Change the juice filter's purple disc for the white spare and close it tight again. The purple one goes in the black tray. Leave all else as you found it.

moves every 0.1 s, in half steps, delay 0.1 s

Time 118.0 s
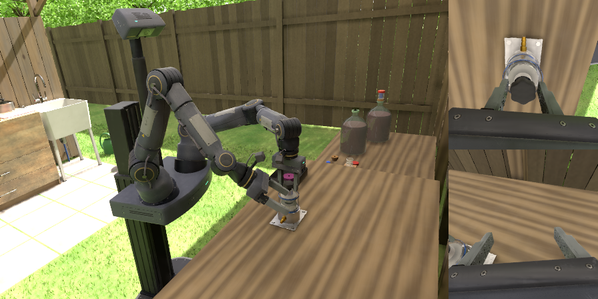C522 R537628455581557485481500402100e448536496 L547642500499600501414499550047e526587575

L497500502499386498500
L497498502500386500500
L499498503500388500500
L498498501500386500500
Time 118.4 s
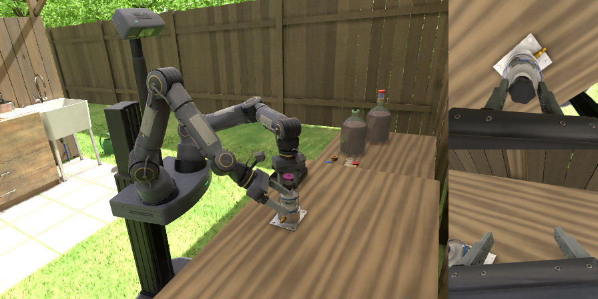C522 R537628455581557485481500402100e448536496 L547642500499600500405499470047e525585576

L499498503500386500500e499496498
L499498503502388499500
L499498503502386499500
L498498501499388498500
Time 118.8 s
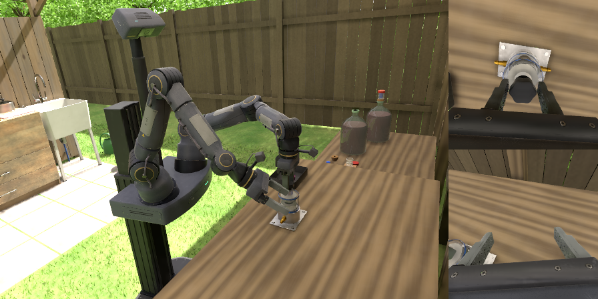C522 R537628455581557485481500402100e448536496 L547642500499600501459500409047e524583575

L498498501499388498500
L498498501500386500500
L498498501500384500500
L498498504500388500500
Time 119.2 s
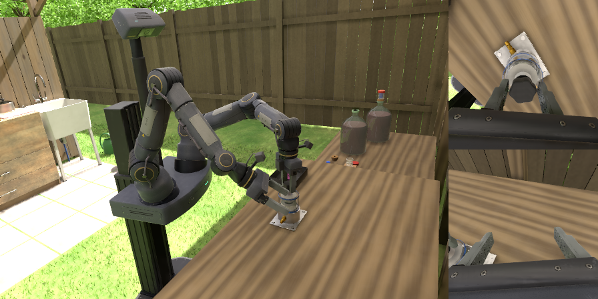C522 R537628455581557485481500402100e448536496 L547642500500600500531500405047e523580575

L498498504500396500500
L498498501500432500500
hold
L498498501500496500500
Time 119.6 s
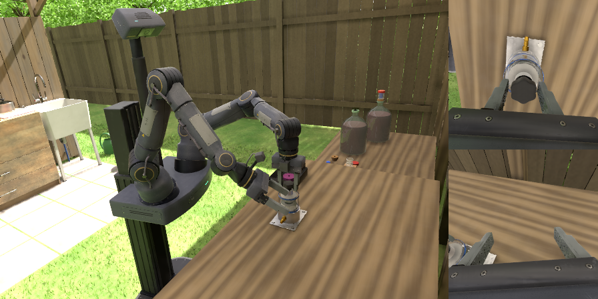C522 R537628455581557485481500402100e448536496 L547642500500600500585500448047e522577575

L498500504500500500481
hold
L498498501
hold
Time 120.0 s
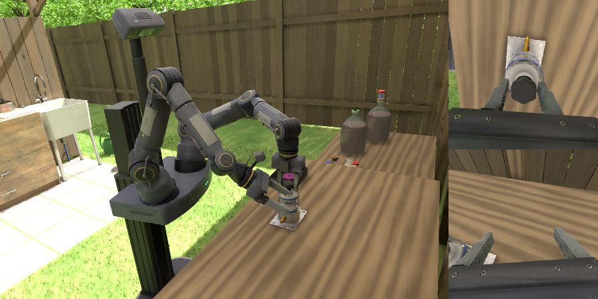C522 R537628455581557485481500402100e448536496 L547642500500600500586500448047e522577575

hold
hold
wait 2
L497498502500546500500
L497498502500594500500
